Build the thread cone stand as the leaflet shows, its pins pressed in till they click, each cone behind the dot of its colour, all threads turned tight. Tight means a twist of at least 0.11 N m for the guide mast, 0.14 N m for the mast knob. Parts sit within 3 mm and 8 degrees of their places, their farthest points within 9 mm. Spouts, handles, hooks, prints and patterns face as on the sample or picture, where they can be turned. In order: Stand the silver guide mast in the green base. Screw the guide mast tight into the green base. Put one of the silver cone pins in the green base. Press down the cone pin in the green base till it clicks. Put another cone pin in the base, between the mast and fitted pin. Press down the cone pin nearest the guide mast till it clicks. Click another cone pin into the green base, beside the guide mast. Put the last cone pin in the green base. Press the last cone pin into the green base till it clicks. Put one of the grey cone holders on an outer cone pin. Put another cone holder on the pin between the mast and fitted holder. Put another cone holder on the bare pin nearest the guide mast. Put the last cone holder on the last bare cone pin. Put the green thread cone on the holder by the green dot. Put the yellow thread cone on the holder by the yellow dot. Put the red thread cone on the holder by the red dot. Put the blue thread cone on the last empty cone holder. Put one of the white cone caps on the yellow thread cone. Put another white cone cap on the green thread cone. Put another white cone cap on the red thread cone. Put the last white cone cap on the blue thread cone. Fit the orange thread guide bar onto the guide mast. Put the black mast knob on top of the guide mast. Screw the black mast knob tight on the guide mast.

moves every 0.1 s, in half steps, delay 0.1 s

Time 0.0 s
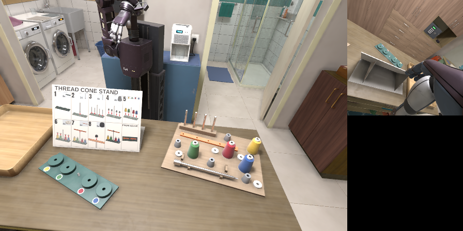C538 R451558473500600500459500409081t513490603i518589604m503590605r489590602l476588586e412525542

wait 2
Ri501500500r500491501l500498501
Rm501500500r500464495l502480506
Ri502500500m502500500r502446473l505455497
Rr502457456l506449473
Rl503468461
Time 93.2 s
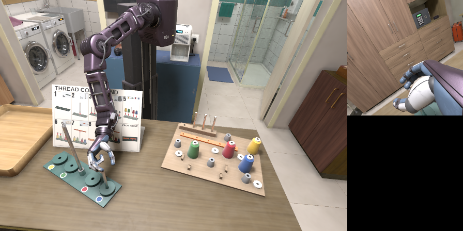C538 R456626345562541432426500433028t513518605i520560605m505556604r491533555l482533550e436556418

Rm496507503
R500514494m497507503
R503492497507498499500m497508502
R506472500510498499500m497508502
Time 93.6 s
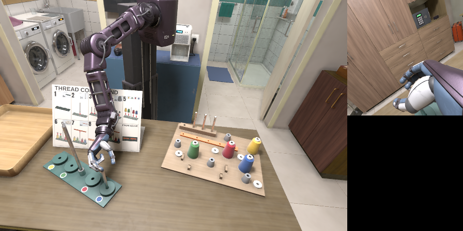C538 R457625346562541433426500432029t513518605i520560605m504558606r491533555l482533550e436556418

R503472497m498506501
R501486499m502499499
Rm503496498
Rm503496498
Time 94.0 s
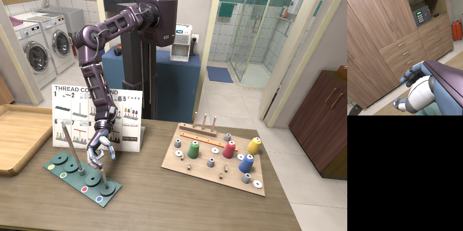C538 R457620346562543435427503432032t513518605i520560605m503564606r491533555l482533550e432549419

Rm502497499
hold
R500508494
R501510492501500501500
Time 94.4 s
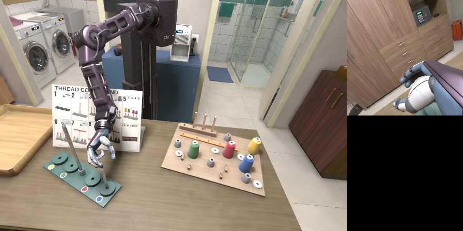C538 R457620346562543435427503432030t513518605i520560605m505561605r491533555l482533550e432549419

hold
hold
hold
R501480499500496500500t500501500
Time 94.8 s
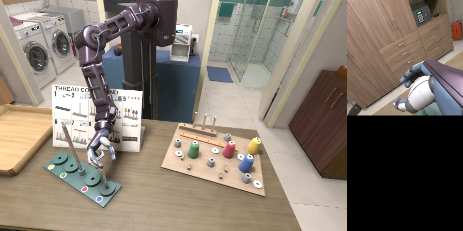C538 R457621346562544435427503432030t513518605i520560605m505560605r491533555l482533550e433550419

R503458503501492501500t500506499i500498500m500498500
R501466501501492501500t500504500i500496500m500496500
R499490499t500506499i500498500m500498500
Rt500501500i500498500m500498500
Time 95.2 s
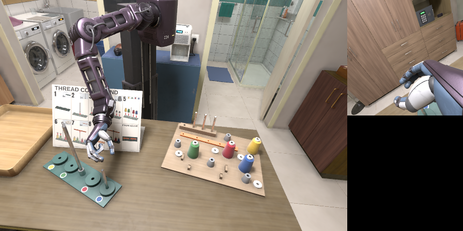C538 R458614347564544438430503429023t513522604i520558605m505558605r491533555l482533550e429544420

Rt500505499i499498500m500497500
Rt500498500i500501500m500501500
Ri500500501m500500501 B501504504
Rt500497501m500501500 B503514515
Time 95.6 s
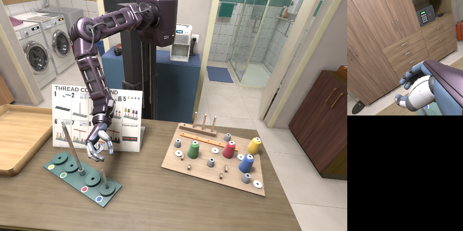C538 R458614347565544438430503429020t513524604i520557605m505557605r491533555l482533550e429544420

R504504496500500500500i500499500 B506529531
B508544547
B508554559
B508559563
